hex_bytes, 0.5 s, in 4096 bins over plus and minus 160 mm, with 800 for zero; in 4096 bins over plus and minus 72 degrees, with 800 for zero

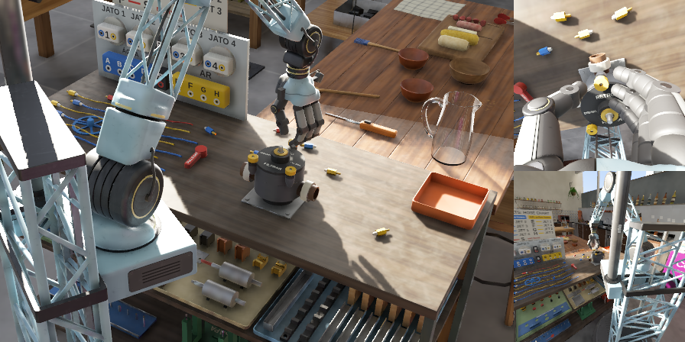R 136 1021 1707, 0 100 0, 69 0 -73, 39, tips 0 -32 176, 30 30 178, 0 30 178, -30 29 178. Base. Camera 2010, 2 56 83, 100 -4 0

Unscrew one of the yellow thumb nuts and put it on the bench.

8027FF8B77FE7FE812D638008668018007A78018007BF7FC800790802800800800
